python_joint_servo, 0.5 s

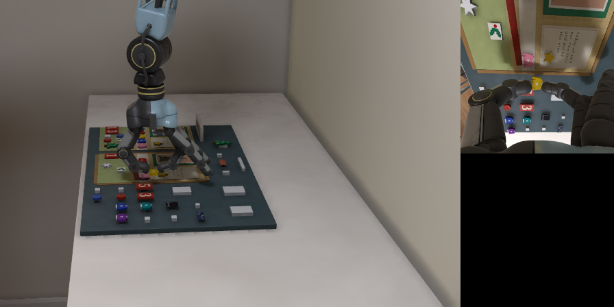R joints -3 75 7 114 33 -12 -21, 532 80 897, 3 0 -100, 99 -14 3, 17, tips 0 -22 158, 30 121 160, 0 18 160, -30 118 163. Torso joints 904. Camera 249 -1532 1542, 26 90 -34, 96 -27 3
arm.servo_j([-0.051, 1.306, 0.115, 1.982, 0.583, -0.207, -0.359])
arm.gripper.move(0.017)
arm.move_thumb(0.000, -0.022, 0.158)
arm.move_index(0.030, 0.121, 0.160)
arm.move_middle(0.000, 0.018, 0.160)
arm.move_ring(-0.030, 0.118, 0.163)
torso.move(0.904)

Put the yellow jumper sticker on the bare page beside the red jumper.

arm.servo_j([-0.270, 1.317, 0.102, 1.921, 0.719, -0.162, -0.292])
arm.gripper.move(0.014)
arm.move_thumb(0.000, -0.021, 0.157)
arm.move_middle(0.000, 0.016, 0.159)
arm.move_ring(-0.030, 0.118, 0.162)
